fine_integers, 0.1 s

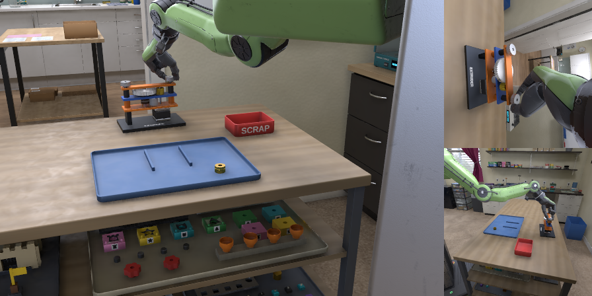R 643 -498 990, -8 -59 -81, 99 2 -11, 10, tips 15 29 124, 15 65 126, 7 44 63, -10 42 56. Base. Camera -135 445 1245, 51 -78 -36, -84 -54 -1
64332,-49784,99019,18403,19548,-7135,1033,1539,2920,12414,1487,6477,12585,672,4429,6350,-994,4231,5642,0,0,0

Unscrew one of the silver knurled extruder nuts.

64165,-49503,98871,16372,19732,-7620,0,1602,3166,12366,1538,6067,12482,668,4420,6346,-990,4177,5696,-1,0,-1
